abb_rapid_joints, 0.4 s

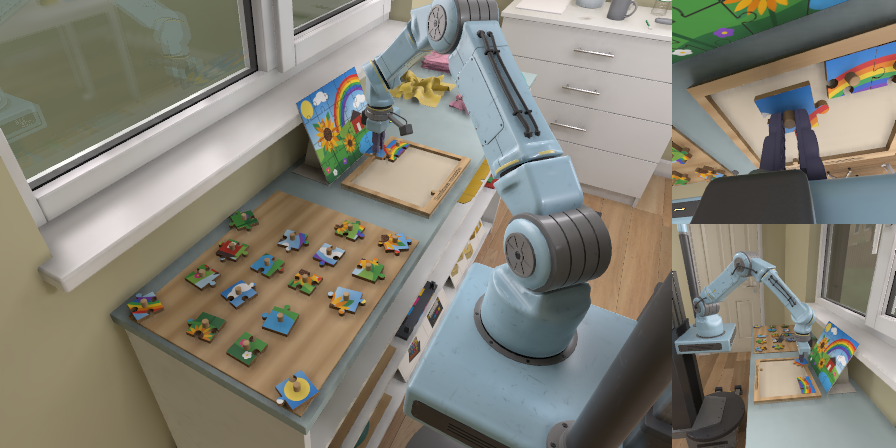R joints 42 52 5 80 -21 56 -45, 534 -383 878, 0 0 -100, -8 -100 0, 11. Torso joints 530. Base. Camera 72 604 1504, 40 -67 -63, -86 -51 0
MoveAbsJ [41.9,52.3,5.3,80.2,-20.8,55.7,-44.6], vmax, fine, tool0;
g_MoveTo 10.6;
Set_torso [530.0];
Set_base [0.0,0.0,0.0];

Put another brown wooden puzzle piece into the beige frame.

MoveAbsJ [43.3,55.9,5.0,76.3,-20.8,56.0,-45.7], vmax, fine, tool0;
g_MoveTo 6.9;
Set_base [0.0,-0.1,0.0];
